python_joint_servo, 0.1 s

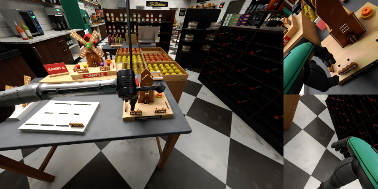R joints 85 135 -45 132 97 -80 43, 278 -487 294, 1 0 -100, 78 -62 1, 96, tips 15 -12 123, 21 106 124, 4 106 125, -13 107 122, -28 104 102. L joints 99 30 -88 116 51 -91 85, 489 9 118, 3 4 -100, -100 -1 -3, 28, tips 15 -26 124, 24 -69 125, 7 -69 126, -10 -40 66, -22 -39 59. Torso joints 210. Base. Head -4 30. Camera 163 -7 449, 77 -7 -63, -8 -100 1
right.servo_j([1.488, 2.353, -0.779, 2.302, 1.687, -1.403, 0.750])
right.gripper.move(0.096)
right.move_thumb(0.015, -0.012, 0.123)
right.move_index(0.021, 0.106, 0.124)
right.move_middle(0.004, 0.106, 0.125)
right.move_ring(-0.013, 0.107, 0.122)
right.move_little(-0.028, 0.104, 0.102)
left.servo_j([1.726, 0.518, -1.544, 2.019, 0.896, -1.581, 1.481])
left.gripper.move(0.028)
left.move_thumb(0.015, -0.026, 0.124)
left.move_index(0.024, -0.069, 0.125)
left.move_middle(0.007, -0.069, 0.126)
left.move_ring(-0.010, -0.040, 0.066)
left.move_little(-0.022, -0.039, 0.059)
torso.move(0.210)
base.move(0.000, 0.000, 0.000)
head.move(-0.078, 0.517)

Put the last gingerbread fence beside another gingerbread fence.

right.servo_j([1.488, 2.353, -0.776, 2.302, 1.688, -1.404, 0.750])
left.servo_j([1.741, 0.737, -1.554, 2.165, 0.918, -1.546, 1.372])
